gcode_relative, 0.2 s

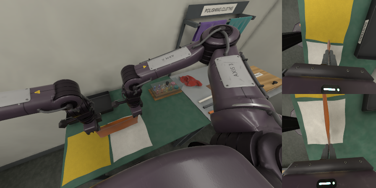R 402 -102 175, 0 0 -100, 100 0 0, 2. L 402 107 175, 0 0 -100, 100 0 0, 2. Base. Camera 129 -27 684, 61 -25 -75, -38 -92 0

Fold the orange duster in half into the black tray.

T1 G91 G1 X0.0 Y-0.5 Z-0.5 A-0.2 B0.1 C0.0 S0.0
T2 G91 G1 X0.0 Y0.0 Z0.0 A0.0 B0.0 C0.0 S0.0
M100 (base) 3.5 40.4 0.4
